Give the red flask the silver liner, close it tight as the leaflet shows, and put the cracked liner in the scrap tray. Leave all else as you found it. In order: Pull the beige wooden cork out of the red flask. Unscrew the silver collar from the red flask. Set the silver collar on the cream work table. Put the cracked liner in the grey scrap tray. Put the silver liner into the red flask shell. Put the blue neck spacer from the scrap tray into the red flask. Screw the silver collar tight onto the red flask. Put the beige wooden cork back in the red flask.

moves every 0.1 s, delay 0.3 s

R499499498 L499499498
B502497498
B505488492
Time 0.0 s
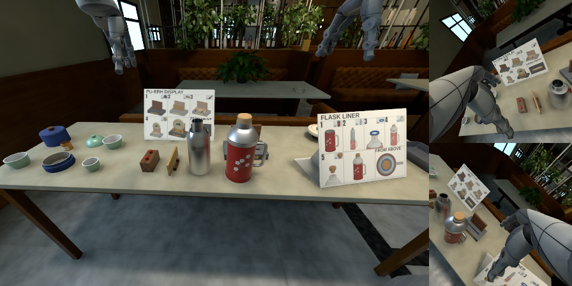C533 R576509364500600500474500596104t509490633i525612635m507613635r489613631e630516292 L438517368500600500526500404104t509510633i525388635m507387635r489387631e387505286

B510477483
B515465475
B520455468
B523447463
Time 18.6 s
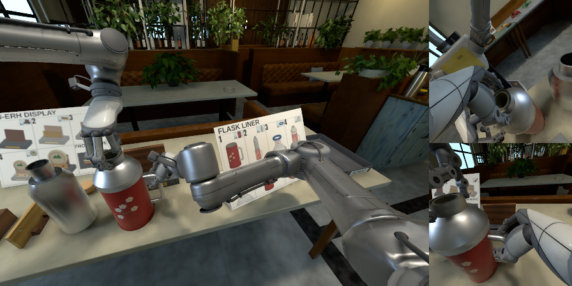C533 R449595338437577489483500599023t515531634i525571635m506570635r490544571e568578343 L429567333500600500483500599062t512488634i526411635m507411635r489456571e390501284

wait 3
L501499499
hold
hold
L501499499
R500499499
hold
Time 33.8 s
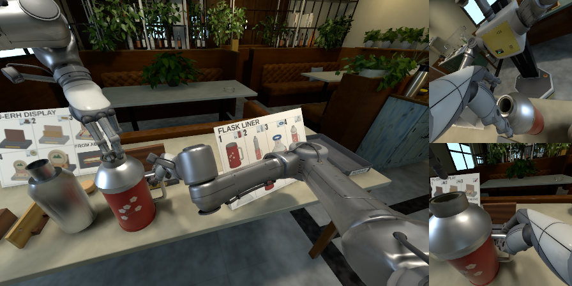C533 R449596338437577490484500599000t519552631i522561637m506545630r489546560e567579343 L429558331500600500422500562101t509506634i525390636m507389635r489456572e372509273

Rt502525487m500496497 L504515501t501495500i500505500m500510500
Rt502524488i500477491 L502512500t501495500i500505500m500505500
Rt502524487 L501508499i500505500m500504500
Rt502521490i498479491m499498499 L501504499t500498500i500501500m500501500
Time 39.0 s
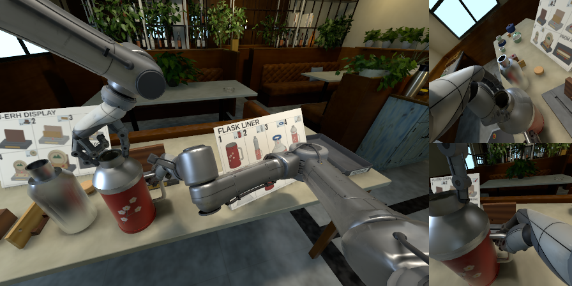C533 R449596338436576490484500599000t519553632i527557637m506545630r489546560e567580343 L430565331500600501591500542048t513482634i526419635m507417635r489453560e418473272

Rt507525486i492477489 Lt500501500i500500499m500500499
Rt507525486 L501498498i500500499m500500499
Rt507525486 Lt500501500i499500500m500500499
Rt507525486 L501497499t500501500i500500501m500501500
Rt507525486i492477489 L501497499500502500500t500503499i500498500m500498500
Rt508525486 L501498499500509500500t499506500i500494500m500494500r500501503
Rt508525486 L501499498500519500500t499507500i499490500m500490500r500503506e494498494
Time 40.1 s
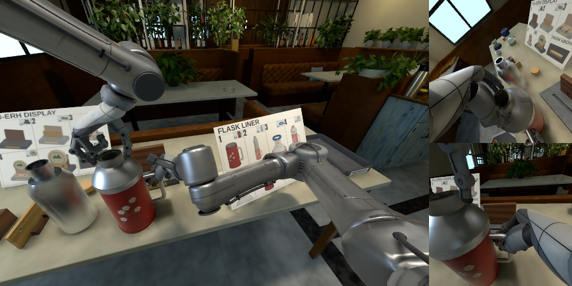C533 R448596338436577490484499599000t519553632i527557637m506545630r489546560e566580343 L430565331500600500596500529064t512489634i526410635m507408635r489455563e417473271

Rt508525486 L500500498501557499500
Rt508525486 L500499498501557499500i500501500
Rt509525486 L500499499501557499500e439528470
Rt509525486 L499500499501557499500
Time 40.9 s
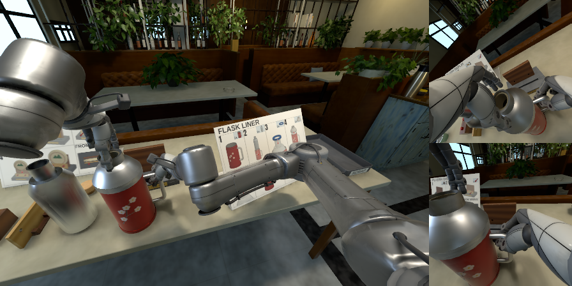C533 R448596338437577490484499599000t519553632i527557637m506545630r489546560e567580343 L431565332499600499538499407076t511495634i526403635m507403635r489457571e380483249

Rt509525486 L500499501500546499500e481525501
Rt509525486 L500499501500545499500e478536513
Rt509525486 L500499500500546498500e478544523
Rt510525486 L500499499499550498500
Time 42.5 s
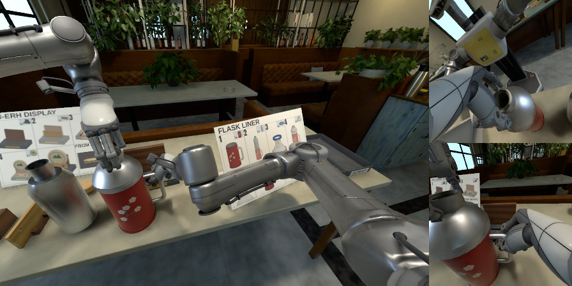C533 R449596338437577490484499599000t519553632i527557637m506545630r489546560e567579343 L430565331501600501452499587076t511495634i526404635m507403635r489457571e375519283

Rt511526485 L501499498499505501500
Rt511526485
Rt511526485
Rt511526485 Lt500497500i500502500m500502500
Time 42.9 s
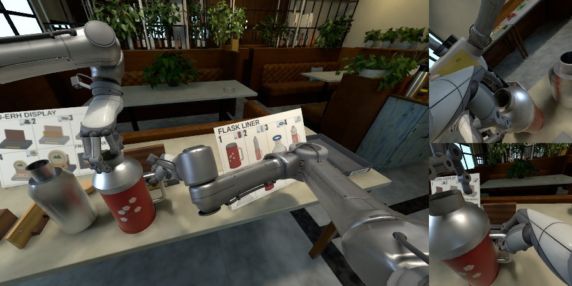C533 R448596338437577490484499599000t519553632i527557637m506545630r489546560e567580343 L430566331501600500490500599076t511495634i526404635m507403635r489457571e381518288

Rt511526485 Lt501494500i500505500m500505500
Rt511526485 Li500505500m500505500
Rt511526485 Lt501495500i500505500m500505500
Rt511526485 Lt501495500i500505500m500505500
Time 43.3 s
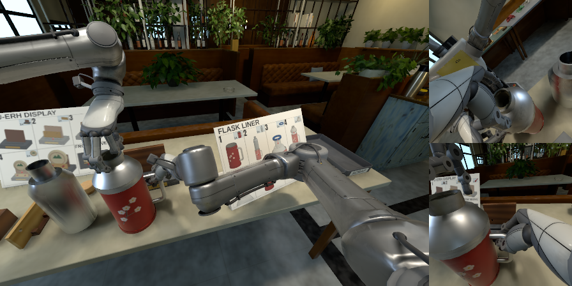C533 R449596338437577490484499599000t519553632i527557637m506545630r489546560e567580343 L430566331500600500490500600073t511494634i525405635m507404635r489457571e382518289

Rt511526485 Lt501495500i500505500m500505500
Rt511526485 Lt501496500i500505500m500505500
Rt511526485 Lt501496500i500505500m500505500
Rt511526485 Lt501496500i500505500m500505500
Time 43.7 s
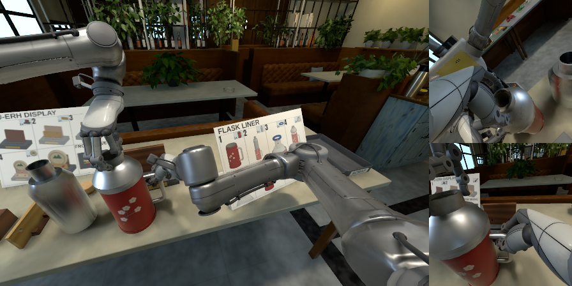C533 R448596338437577490484499599000t519553632i527557637m506545630r489546560e567580343 L430566331500600500490500600059t512487634i525412635m507411635r489457571e382518289

Rt511526485 Lt500501500i500499500m500505500
Rt511526485 Li500501500m500501500
Rt511526485 Lt501488499i499506499m500505499r500500499
Rt511526485i492476489 Lt502475496i499513498m500511497r500500497
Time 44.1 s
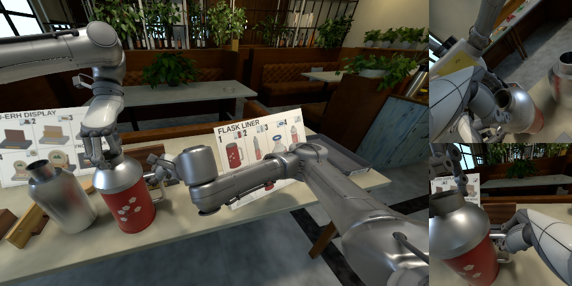C533 R448596338437577490484499599000t519553632i527557637m506545630r489546560e567580343 L430566331500600500490500600052t513484634i526416636m507417635r489457571e382518289

Rt511526485 Lt503466492i499517497m500516495
Rt511526485 L501499499501499500500t502468492r500500497
Rt511526485 L501499499501491500500t503467492i498518497m499517495r500500497e499497497
Rt512526485 L500499498500481500500t503467492r500500497
Rt512526485 L499499498500469500500t503467492r500500497
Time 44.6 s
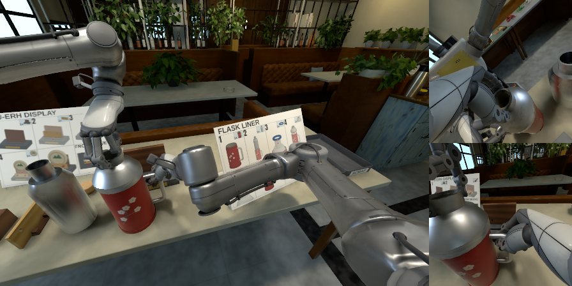C533 R448596338437577490484499599000t519553632i528557637m506545630r489546560e567580343 L430566331500600500490500600048t513482634i526417635m507418635r489457569e382518289

Rt512526485 L499499499500459500500t503467491r500499497e482496481
Rt512526485 L499499499500451499500t503467491r500499497
Rt512526485 L499498499501446499500t503467491r500499497e473492464
Rt512526485 L499498498501443500500t502467491i498518496r500499498
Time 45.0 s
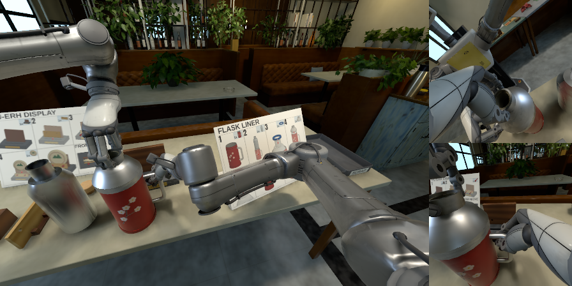C533 R448596338437577490484500599000t519553632i528557637m506545630r489546560e566579343 L430565331500600500466500594048t513482634i526418635m506419635r489456565e379516285

Rt512526485 L499498498501442500500t502467491r500499499e475488453
Rt512526484 L499498498501442499500t502467491r500498499
Rt512526484 L499498498501443499500t502467491e483483450
Rt512526485i492476488 L499499497501444500500t502467491
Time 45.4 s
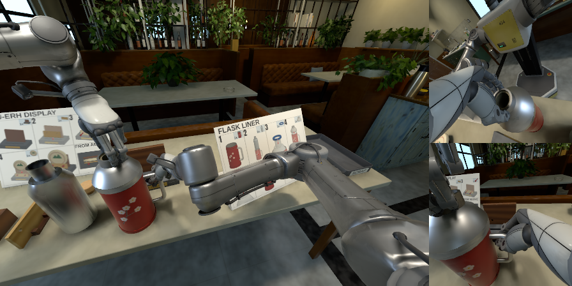C533 R449596338437577490484500599000t519553632i528557637m506545630r489546560e567579343 L430565331499600500412499547048t513482634i526417635m506419635r489455561e369512271

Rt512526485 L500499497502445500500t502467491e498476458
Rt512526485 L501499497502449500500t502467491
Rt512526485i493476489 L502499497501454500500t502467491e512471474
Rt512526485 L502499497501456500500t502467491
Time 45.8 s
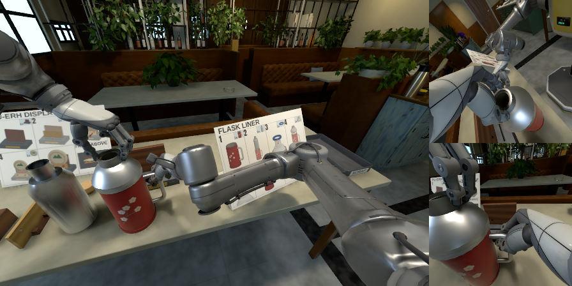C533 R448596338437577490483499599000t519553632i527557637m506545630r489546560e567579343 L430565331499600499405499468048t513482634i526417635m506419635r489453560e362505252

Rt512526485 L502498497501456501500t502467491
Rt512526486 L503498497501456501500t502467491
Rt512526485 L503499498501452501500t502467491
Rt512526485 L503499499501447501500t502467491
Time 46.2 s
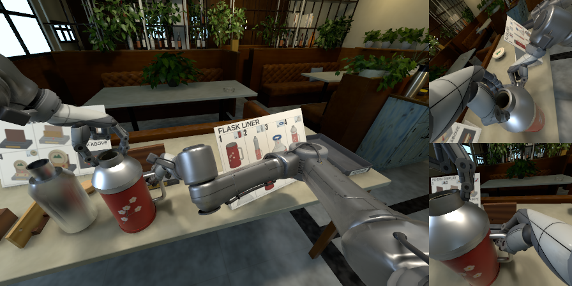C533 R448596338437577490483500599000t519553632i526558637m506545630r489546560e567579344 L430565331500600499447499415048t513482634i526417635m506419635r489453560e366494240

Rt512526485 L503498499500444501500t502467491m500516495
Rt512526485 L503498499500443501500t501467491e552467535
Rt512526485 L503498499500443502500t501467491
Rt512526485 L503498499500443502500t501467491e565471536
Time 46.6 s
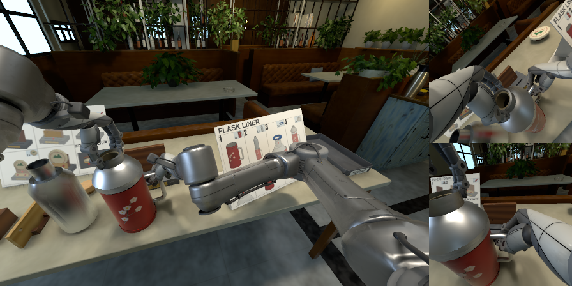C533 R449596338437577490483499599000t519553632i526558637m506545630r489546560e567579344 L430565331501600499512499401048t513482634i526418635m506419635r489453560e373487243

Rt512526485 L503498500500443502500t501467491
Rt512526485 L502498500500442502500t501467491
Rt512526485 L502498499499446502500t501467491
Rt512526485 L502498499499451502500t501467491e544500529
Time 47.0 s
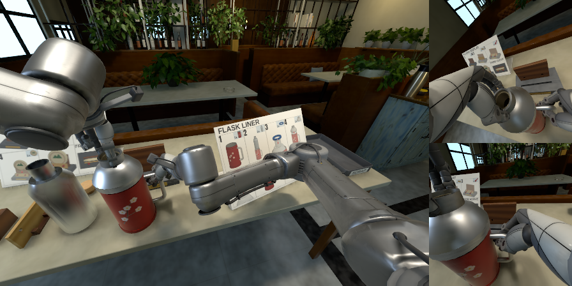C533 R448596338437577490484500599000t519553632i526558637m506544630r489546560e567580343 L430565330502600499580498440048t513482634i526418635m507419635r489453560e394475256

Rt512526485 L502499499499460502500t501467491
Rt512526485 L501499499500469502500t501467491
Rt512526485 L500498499499481501500t501467491
Rt512526485 L500497499t501467491
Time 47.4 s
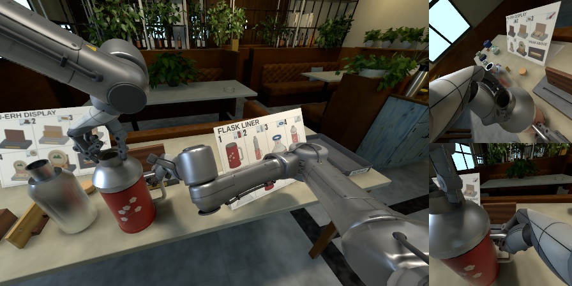C533 R448596338436576490483500599000t519553632i526558637m506544630r489546560e567580343 L430565331502600500599498513048t513482634i526418635m507419635r489453560e413472267

Rt512526485 L500496498t501467491
Rt512526485 L501496498t501467491
Rt512526485m499493496 L501496498t501467491
R501498499t512526485 Lt501467491
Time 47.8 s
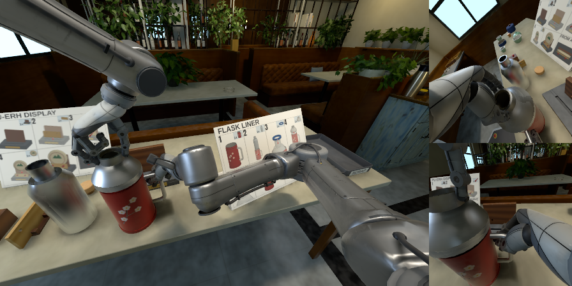C533 R448596338436577490484500599000t519553632i526558637m506544630r489546560e567580343 L431564331501600500591500542048t513482634i526418635m507419635r489453560e419473272

Rt512526485 Lt501467491
Rt512526485 L500499499t501467491
Rt511524487i494479491m499494496 Lt501467491
Rt505511495i497490496m500497498 L500496499t501467491
